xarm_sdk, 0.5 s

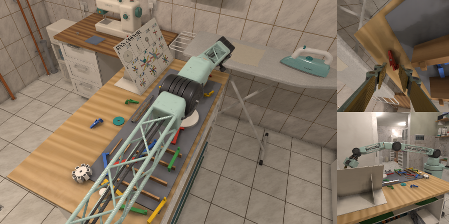R 1298 -209 887, 58 20 -79, -61 75 -25, 40. Base. Camera 70 -247 1726, 68 15 -72, 24 -97 3
arm.set_servo_cartesian([1298.1, -208.6, 886.5, -162.5, 33.9, -131.0])
arm.set_gripper_position(194)
base.move(0.0, 0.0, 0.0)

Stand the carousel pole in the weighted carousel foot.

arm.set_servo_cartesian([1303.3, -206.3, 881.2, -162.1, 34.3, -130.8])
base.move(0.1, 0.1, 0.0)
